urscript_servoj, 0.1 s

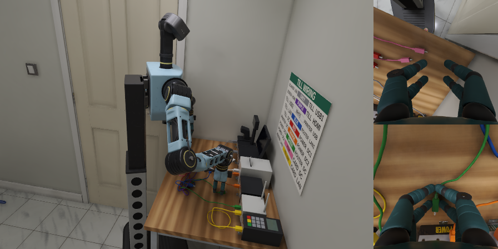R joints -14 51 -25 118 36 -79 -27, 293 -277 22, 0 0 -100, 43 90 0, 0, tips 19 -8 131, 19 5 131, -19 13 132, -19 -13 132. L joints -31 31 -9 139 21 -100 -61, 244 233 98, 0 0 -100, 0 100 0, 31, tips 18 23 131, 19 -24 131, -19 -23 131, -19 23 131. Torso joints 870. Base. Camera -114 -1136 798, 22 88 -41, 97 -22 6
servoj([-0.2523, 0.8874, -0.4348, 2.0527, 0.6265, -1.3737, -0.4762]) # right
rq_move(255) # right
set_thumb([0.019, -0.008, 0.131]) # right
set_index([0.019, 0.005, 0.131]) # right
set_middle([-0.019, 0.013, 0.132]) # right
set_ring([-0.019, -0.013, 0.132]) # right
servoj([-0.5409, 0.5324, -0.1586, 2.4314, 0.3608, -1.7523, -1.0673]) # left
rq_move(185) # left
set_thumb([0.018, 0.023, 0.131]) # left
set_index([0.019, -0.024, 0.131]) # left
set_middle([-0.019, -0.023, 0.131]) # left
set_ring([-0.019, 0.023, 0.131]) # left
set_torso([0.870])
set_base([0.000, 0.000, 0.0000])

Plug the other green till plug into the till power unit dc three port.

rq_move(224) # right
set_thumb([0.019, -0.018, 0.131]) # right
set_index([0.019, 0.017, 0.131]) # right
set_middle([-0.019, 0.016, 0.131]) # right
set_ring([-0.019, -0.015, 0.131]) # right
rq_move(186) # left
set_middle([-0.019, -0.023, 0.132]) # left
set_ring([-0.019, 0.024, 0.131]) # left
